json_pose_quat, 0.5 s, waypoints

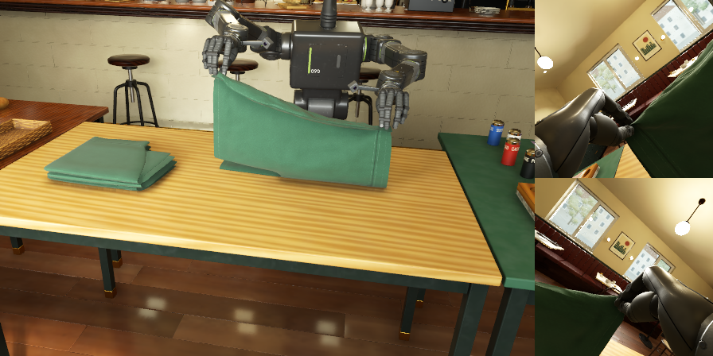R 825 -333 1078, 74 -11 -67, 66 -10 74, 0, tips 12 45 123, 21 46 124, 1 53 128, -12 47 121, -28 49 109. L 879 89 967, 74 -10 -67, -66 10 -74, 0, tips 17 -37 125, 22 -53 126, 8 -50 127, -12 -47 122, -28 -49 109. Base. Camera 2035 -177 1339, -91 -2 -42, -4 100 2
{"right": {"position": [0.825, -0.333, 1.078], "rotation": [0.308, 0.691, 0.597, 0.266], "gripper": 0.000, "thumb": [0.012, 0.045, 0.123], "index": [0.021, 0.046, 0.124], "middle": [0.001, 0.053, 0.128], "ring": [-0.012, 0.047, 0.121], "little": [-0.028, 0.049, 0.109]}, "left": {"position": [0.879, 0.089, 0.967], "rotation": [0.268, -0.597, 0.691, -0.307], "gripper": 0.000, "thumb": [0.017, -0.037, 0.125], "index": [0.022, -0.053, 0.126], "middle": [0.008, -0.050, 0.127], "ring": [-0.012, -0.047, 0.122], "little": [-0.028, -0.049, 0.109]}, "base": [0.000, 0.000, 0.000]}

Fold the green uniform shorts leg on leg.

{"right": {"position": [0.799, -0.330, 1.052], "rotation": [0.304, 0.690, 0.602, 0.264], "thumb": [0.019, 0.072, 0.109], "index": [0.019, 0.031, 0.117], "middle": [0.005, 0.039, 0.120], "ring": [-0.012, 0.047, 0.122], "little": [-0.028, 0.050, 0.109]}, "left": {"position": [0.861, 0.092, 0.951], "rotation": [0.264, -0.600, 0.691, -0.303], "thumb": [0.019, -0.071, 0.109], "index": [0.019, -0.032, 0.117], "middle": [0.005, -0.040, 0.121]}}
